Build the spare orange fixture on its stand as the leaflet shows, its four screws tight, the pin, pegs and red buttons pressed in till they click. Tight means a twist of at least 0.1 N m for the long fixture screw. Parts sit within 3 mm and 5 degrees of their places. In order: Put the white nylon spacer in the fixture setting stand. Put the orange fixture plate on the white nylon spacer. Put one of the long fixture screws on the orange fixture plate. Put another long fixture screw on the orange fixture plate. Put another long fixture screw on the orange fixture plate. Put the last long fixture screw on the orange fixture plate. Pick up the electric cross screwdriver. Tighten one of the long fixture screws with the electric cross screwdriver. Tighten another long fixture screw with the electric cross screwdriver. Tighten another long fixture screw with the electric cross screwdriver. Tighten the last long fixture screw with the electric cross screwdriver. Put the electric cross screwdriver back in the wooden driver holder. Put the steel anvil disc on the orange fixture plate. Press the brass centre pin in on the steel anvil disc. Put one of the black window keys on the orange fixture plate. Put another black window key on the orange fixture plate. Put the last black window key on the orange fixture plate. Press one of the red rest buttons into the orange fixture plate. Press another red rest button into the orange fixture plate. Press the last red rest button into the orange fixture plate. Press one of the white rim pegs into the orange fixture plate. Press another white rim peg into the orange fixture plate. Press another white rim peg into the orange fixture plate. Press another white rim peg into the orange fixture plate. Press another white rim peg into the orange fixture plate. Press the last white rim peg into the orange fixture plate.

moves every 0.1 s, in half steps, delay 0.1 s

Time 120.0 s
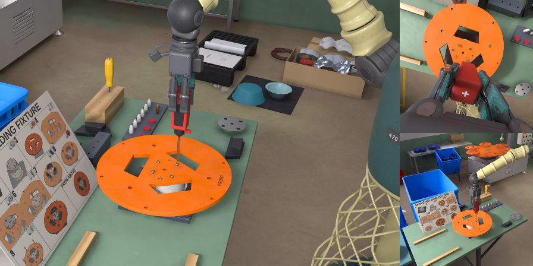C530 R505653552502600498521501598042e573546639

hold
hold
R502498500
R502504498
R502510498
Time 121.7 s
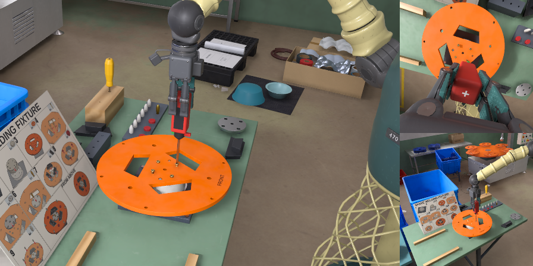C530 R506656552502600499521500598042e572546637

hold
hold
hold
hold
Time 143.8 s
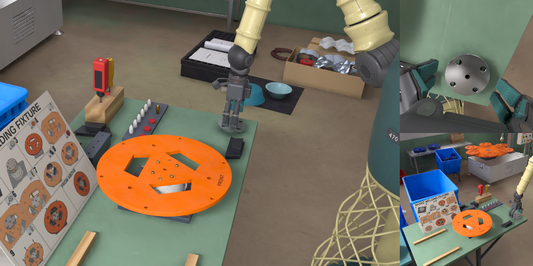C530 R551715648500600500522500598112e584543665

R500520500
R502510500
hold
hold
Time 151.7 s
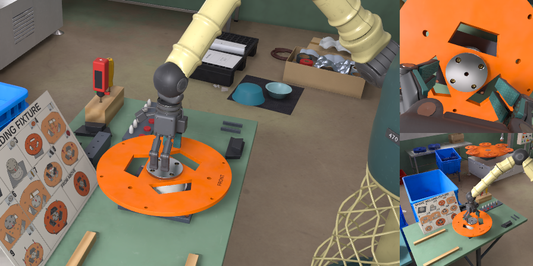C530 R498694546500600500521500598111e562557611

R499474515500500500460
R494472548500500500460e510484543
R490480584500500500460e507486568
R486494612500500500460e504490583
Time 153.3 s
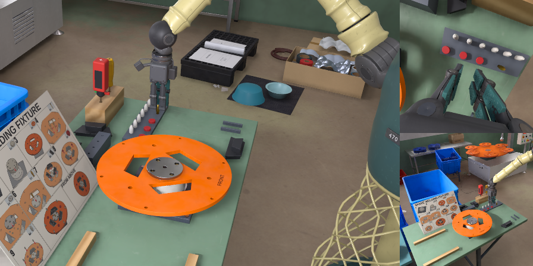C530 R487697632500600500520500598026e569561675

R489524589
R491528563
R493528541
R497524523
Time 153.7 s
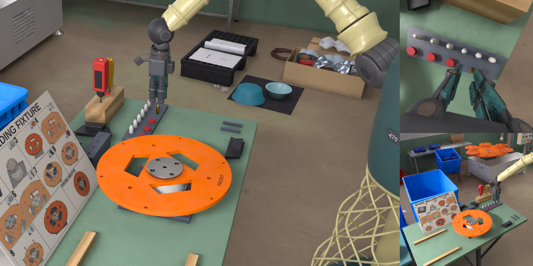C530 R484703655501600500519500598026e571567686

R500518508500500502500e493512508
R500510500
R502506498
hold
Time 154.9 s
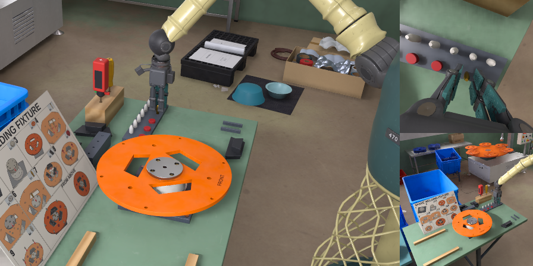C530 R485714659500600500520500598026e567572687

hold
hold
R500498498500498500474
hold
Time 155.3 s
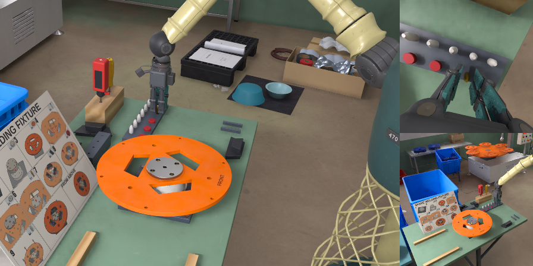C530 R485714659500600500519500598026e567572687

hold
hold
R502496500
R502486500
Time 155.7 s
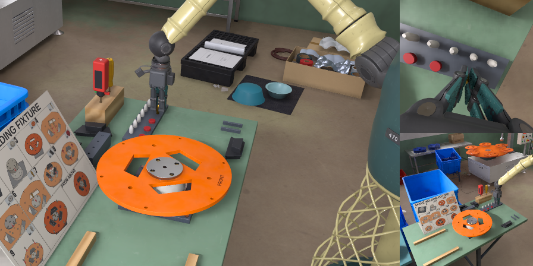C530 R485714659500600500519500598006e567572687

R502472498e511490506
R502450498e522480507
R502436491e527470502
R507434449e520462477
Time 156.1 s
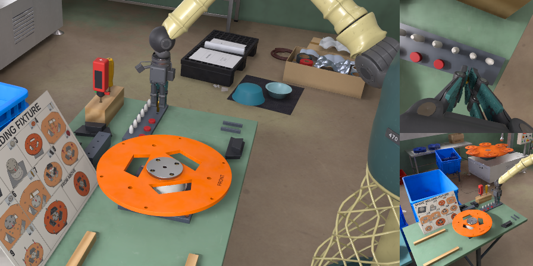C530 R485709659500600500519500598006e569569688

R513442403e505456448
R515456376e492460428
R516468367e487468423
R518476367e485476423
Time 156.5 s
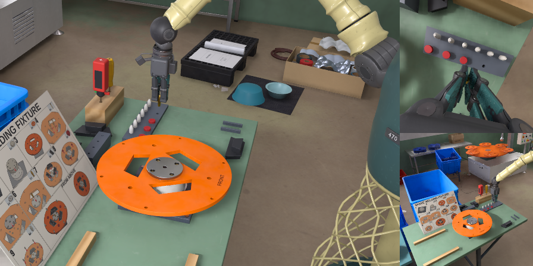C530 R487696641500600500519500598006e571560678

R518480367e485478421
R516480369e487480421
R515480366e488484419
R518478367e488488419
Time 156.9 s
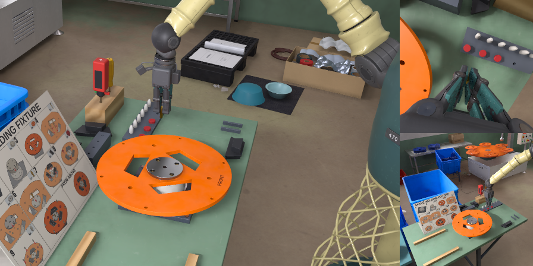C530 R491692612500600501519499598006e568554659

R518478367e490488416
R516480369e492492418
R513480374e494496419
R514482376e495498421
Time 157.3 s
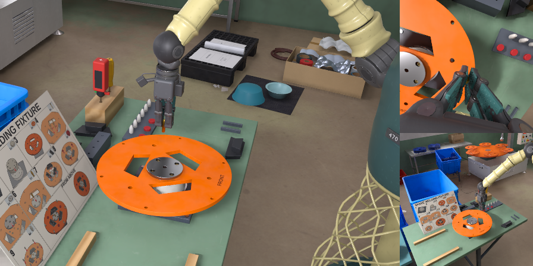C530 R494687583500600501519499598006e566551639

R514484378e497502421
R514494395e497506429
R511502411e495510440
R507512439e490512455
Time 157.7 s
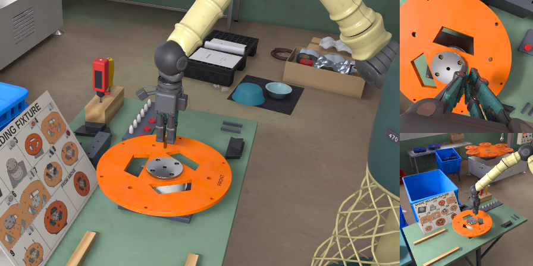C530 R497685557500600501519499598006e566552621

R505518458e489514468
R502520479
R500518492
R502510498
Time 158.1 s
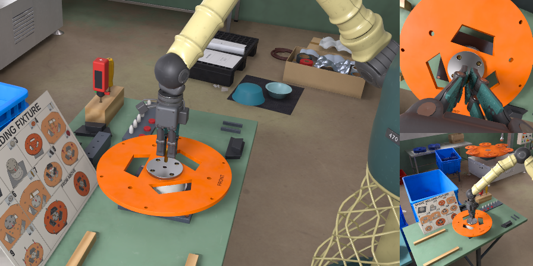C530 R498688547500600500519500598006e564554613

R502506500
hold
hold
hold
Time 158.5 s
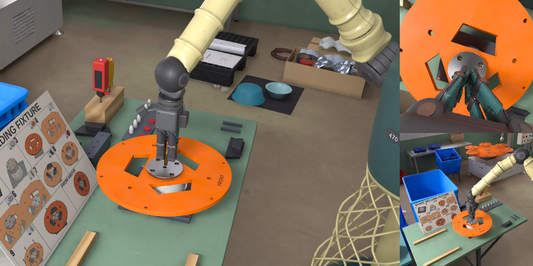C530 R498690546500600500519500598006e563555613

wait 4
R500502500
R498504500
R496508501
R498510500500502500500
R500510500
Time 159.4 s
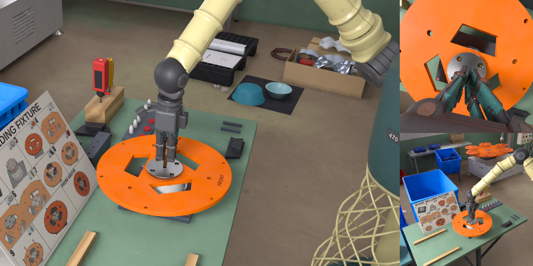C530 R498691546500600500519500598006e563556613

R502510500
R500510500
R500510500
R498512500
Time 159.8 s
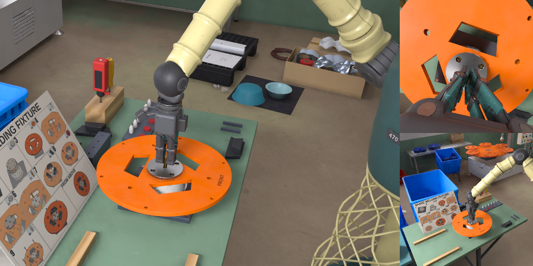C530 R498693546500600500519500598006e562557612

R498514500
R498516500
R500514500
R500518500
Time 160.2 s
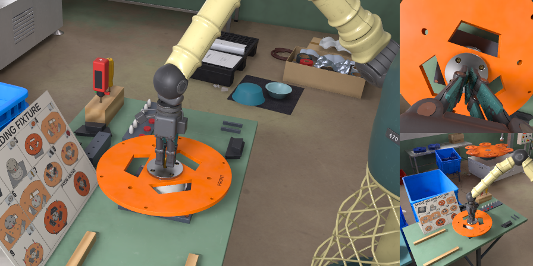C530 R498695546500600500519500598006e561558611

R500520500
R500520500
hold
R500514500
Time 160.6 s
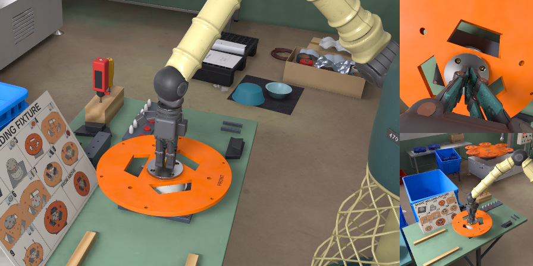C530 R498696546500600500520500598006e561558610

hold
hold
R500506500
R500498500
R500496500
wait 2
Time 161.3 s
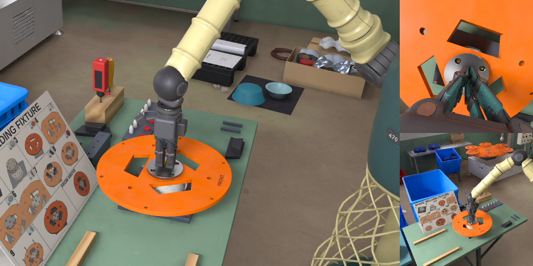C530 R498696546500600500519500598006e561558610

R500496500500500500540
R500496500500500500540
R500496500500500500540
R502500500500500500530
hold
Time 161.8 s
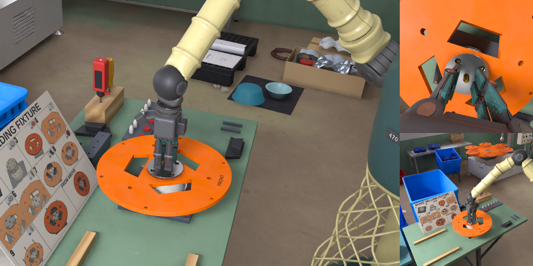C530 R498696546500600500520500598032e561558611

hold
R500492500
R500476500
R500462500500496500500e510486516
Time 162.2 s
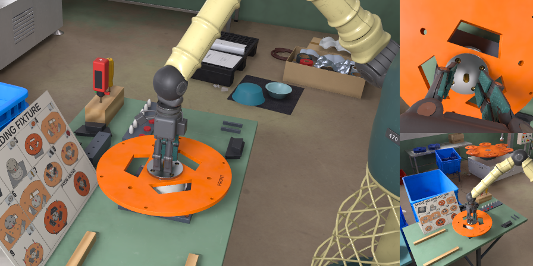C530 R498696546500600500520500598050e561558611

R502454500500490500500e511484522
R476462511500480500500e495500534
R430482534500466500500e466532551
R391502555500452500500e444560562
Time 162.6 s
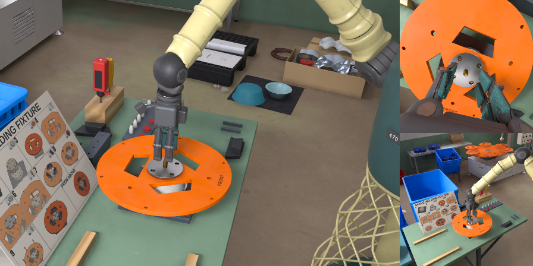C530 R497688547500600500514500599050e562555616

R377518564500440500500e434578564
R378524562500432502500e435588559
R378524562500426502500e439594550
R377526564500424502500e445596539
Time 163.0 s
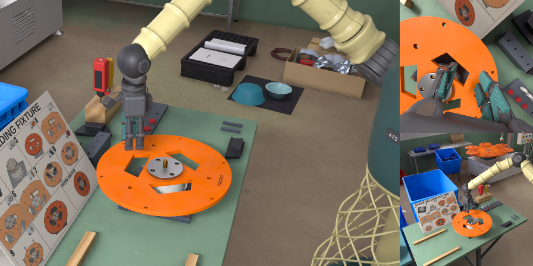C530 R471689560501600500468500595050e549571629

R377526564500424502500e449598528
R377528562500424502500
R378528562500430502500
R390530557501438504500
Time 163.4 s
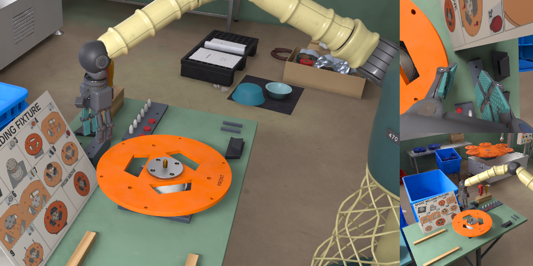C530 R447694572501600500426501567050e537593635

R406532547499452504500
R430534534499466504500
R452534523501476504500
R472530510502484502500
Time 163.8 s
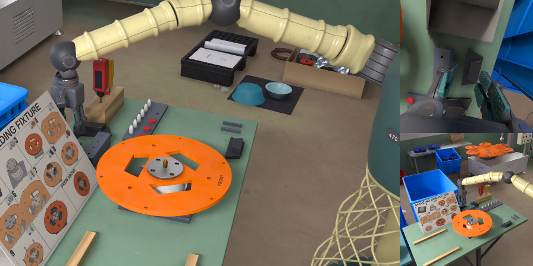C530 R423702585501600499404501528050e530614630

R486524501500490502500
R495518497
R500508500
hold
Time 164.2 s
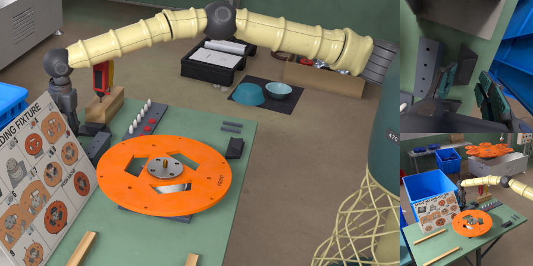C530 R418708587501600500402501519050e529622627

R502500498
hold
hold
hold
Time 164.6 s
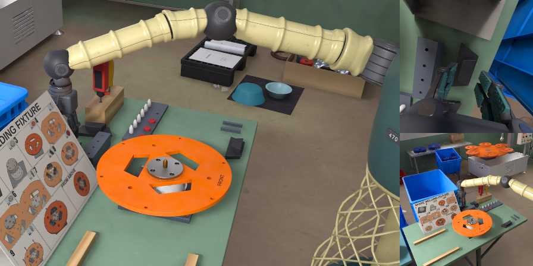C530 R419708587500600500402500520050e529622627

R503516495
R505532493500502500500
R505540493
R502532498500502500500
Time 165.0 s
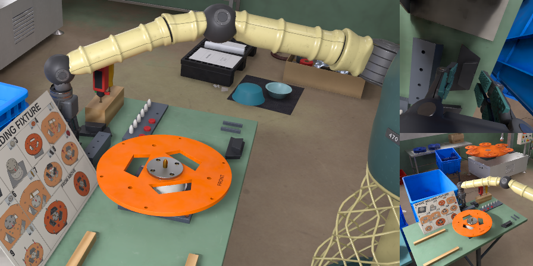C530 R419713586500600500402500520050e529624626

R502516500
hold
hold
hold
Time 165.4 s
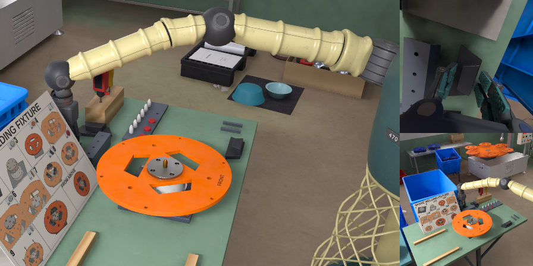C530 R419717586500600500402500521050e528626626

R500500500500500502460
R500498500500500502460
R502498500500500500460
R502498500500500500466
R500496498
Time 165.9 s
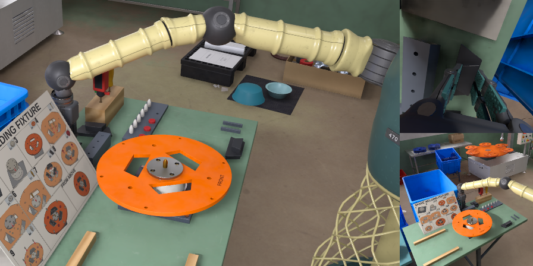C530 R419717586500600500402500521030e528625626

R500484498
R504466499e502482510
R522438497e506450529
R542418495e514420544
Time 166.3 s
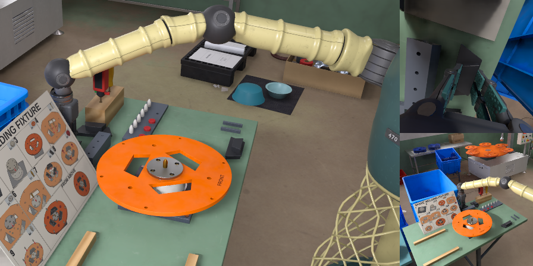C530 R419714586500600500402500521030e529624627

R569416489
R591426486
R606434481
R613438475
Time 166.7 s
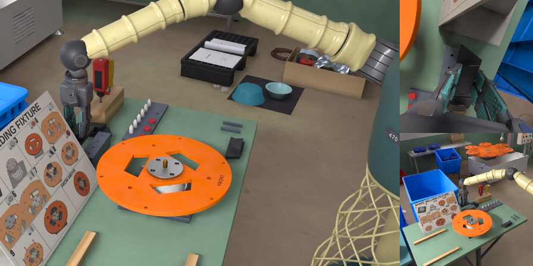C530 R433698584499600500402499521030e534602639

R614440458e542422540
R606440444e535434519
R594442426e529440492
R583444412e524448470
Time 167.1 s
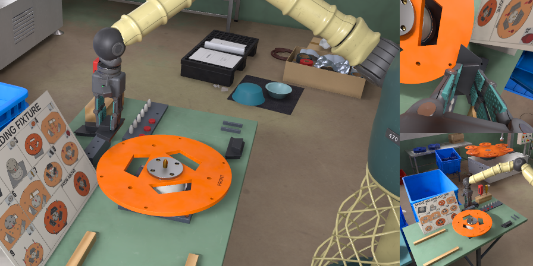C530 R457685576499600500402499521030e544584648

R574464408e518462459
R563488414e508476455
R545524435
R529554457500498498500
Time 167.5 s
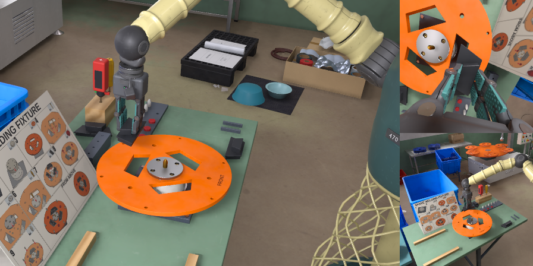C530 R471677559499600501402499521030e548574641

R516562478
R506554490
R503536497
R502522498
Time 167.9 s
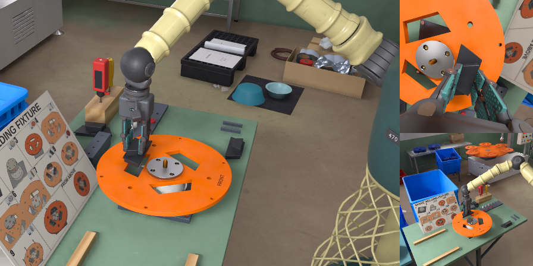C530 R477688551500600501402500520030e545578635

R500512500
R500508500
hold
hold
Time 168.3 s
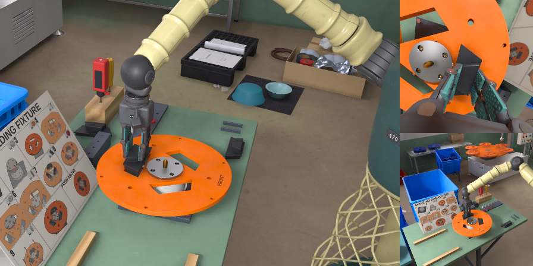C530 R477693551500600500402500520030e544579634

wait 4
R502500500
R503504497
R503506497500502500500
R502506498
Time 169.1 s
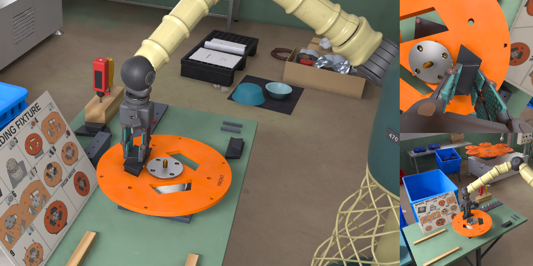C530 R477694551500600500402500520030e544579634

R502508500
R502508500
R502508500e495510505
R502508500
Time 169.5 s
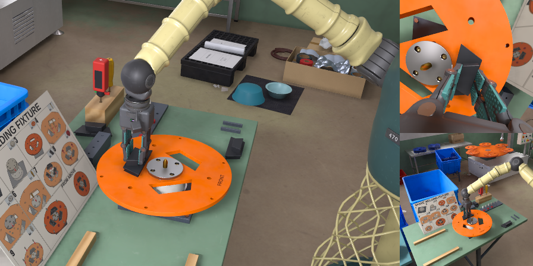C530 R477696551500600501402500521030e544580633

R502508500
R502506498
R502504498
R502504500500500498500
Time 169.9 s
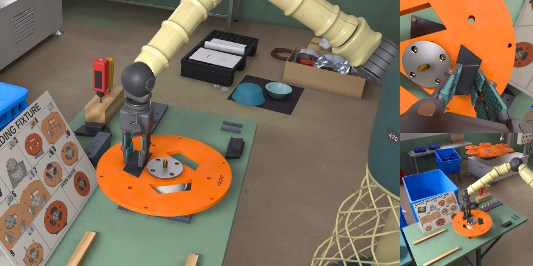C530 R477697551500600500402500521030e543581633

hold
hold
R500498500500500500500
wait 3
R502500498500500500520
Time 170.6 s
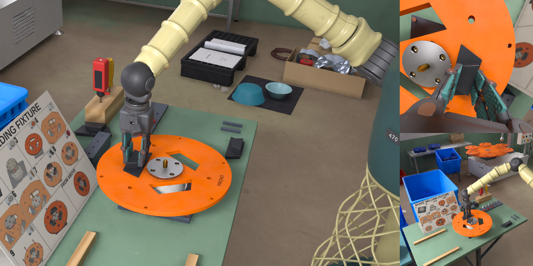C530 R477697551500600500402500521030e543582633

hold
hold
hold
R500494500
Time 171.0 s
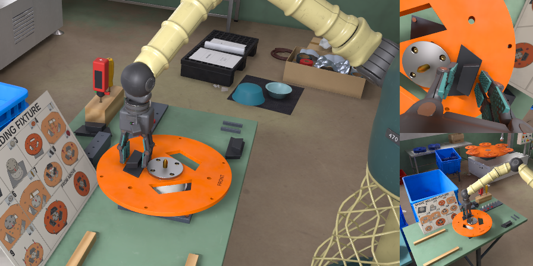C530 R477697550500600500402500521050e543582633

R502484500
R502472500
R502458500
R517456511
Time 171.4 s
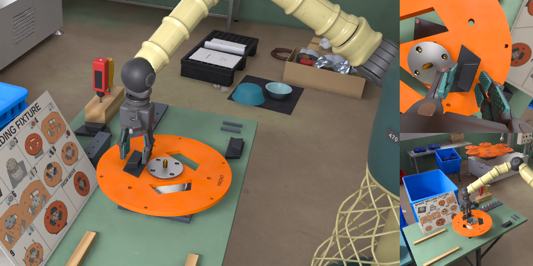C530 R477693551500600500402500521050e544580634

R549472538e524468554
R580490564
R597504579
R604512581e542466587
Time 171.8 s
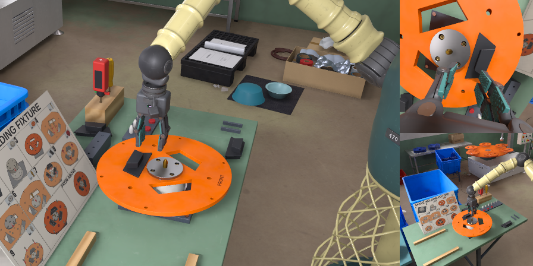C530 R490688561500600500402500521050e550573644

R606518581e542474587
R604520581e545476582
R604520581e546478578
R604520581e547482576
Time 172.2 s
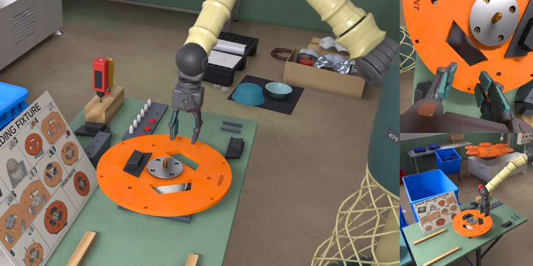C530 R510692576499600500402499521050e560566663

R606520583e551484575
R604522581e553486572
R600522580e552488566
R592526572e545492556
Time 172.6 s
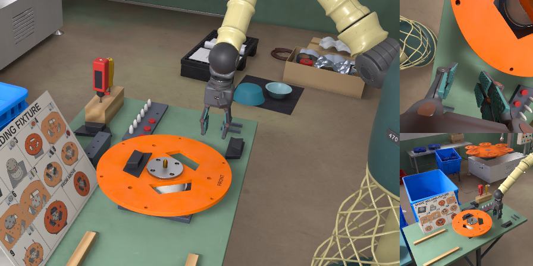C530 R535697597499600499402499521050e571562680

R577528559e533496540
R559530546e520498526
R539530530
R525530519
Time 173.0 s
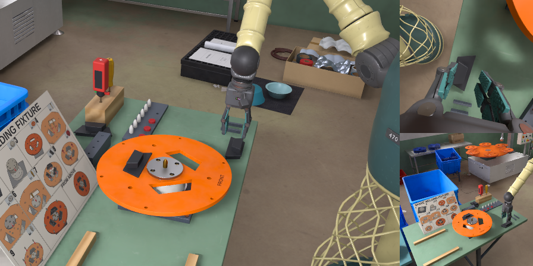C530 R549702608500600499402500521050e579561690

R512524510
R505516503500498500500
R502510502
R502504500500500500500
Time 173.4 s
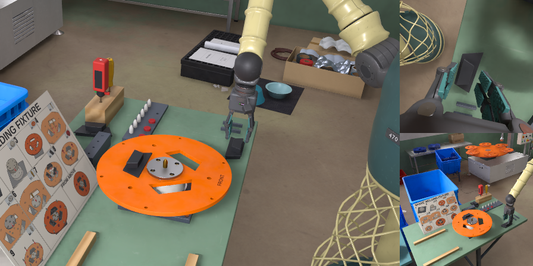C530 R553708611500600500402500520050e578561689

hold
hold
R500500500
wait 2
R502516502
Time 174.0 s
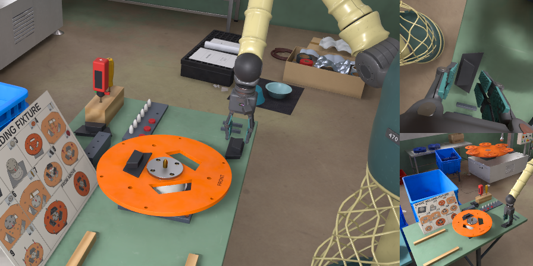C530 R553708611500600500402500520050e577562688

R505534503e477514489
R503538503e474518485
R500532500e477514487
R502516500
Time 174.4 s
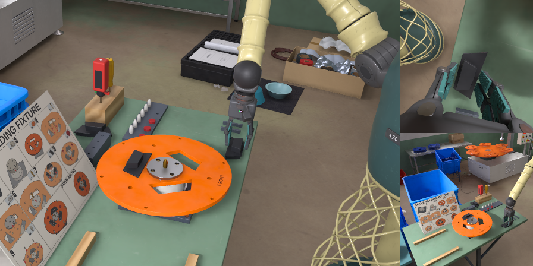C530 R553715611500600500402500520050e573564686

R502504500
hold
hold
R500500498500502500460
